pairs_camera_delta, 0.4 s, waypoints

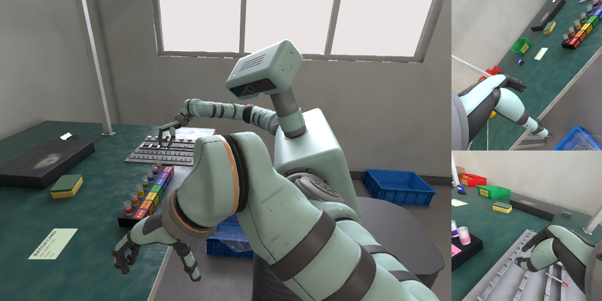R -252 -20 1016, -9 99 -14, -100 -9 -2, 7, tips 13 25 104, 13 53 105, 5 36 62. L -91 165 343, -1 90 44, 98 10 -17, 81, tips 13 10 103, 18 -89 104, 3 -90 105. Base. Camera 494, 1 -90 -44

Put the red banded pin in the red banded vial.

R: position x=+3 y=+9 z=+68 rotation rx=-6.2 ry=+5.5 rz=-1.6 grip=-1 thumb thumb_x=+0 thumb_y=+0 thumb_z=+0 index index_x=+0 index_y=+0 index_z=+0 middle middle_x=+0 middle_y=+0 middle_z=-1 | L: position x=+0 y=+0 z=+0 | base forward=+0 left=+0 turn_left=+0.0
